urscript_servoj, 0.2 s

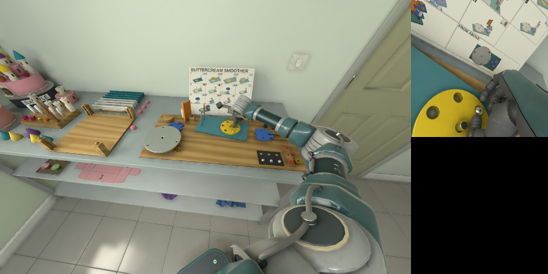R joints 47 67 -50 86 -140 69 -115, 581 -490 29, 2 -2 -100, 71 -70 3, 13, tips 18 26 107, 17 66 108, 6 43 71, -10 39 61, -22 40 55. Torso joints 711. Base. Head -29 46. Camera 124 -44 554, 61 -33 -72, -48 -88 0
servoj([0.8151, 1.1766, -0.8780, 1.4992, -2.4443, 1.1983, -1.9995])
rq_move(219)
set_thumb([0.018, 0.026, 0.107])
set_index([0.017, 0.066, 0.108])
set_middle([0.006, 0.043, 0.071])
set_ring([-0.010, 0.039, 0.061])
set_little([-0.022, 0.040, 0.055])
set_torso([0.711])
set_base([0.000, 0.000, 0.0000])
set_head([-0.5009, 0.8008])

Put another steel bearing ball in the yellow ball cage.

servoj([0.8177, 1.1812, -0.8763, 1.5054, -2.4406, 1.2035, -2.0009])
rq_move(217)
set_middle([0.006, 0.044, 0.074])
set_ring([-0.010, 0.039, 0.062])
set_little([-0.021, 0.039, 0.058])
set_head([-0.4990, 0.8006])
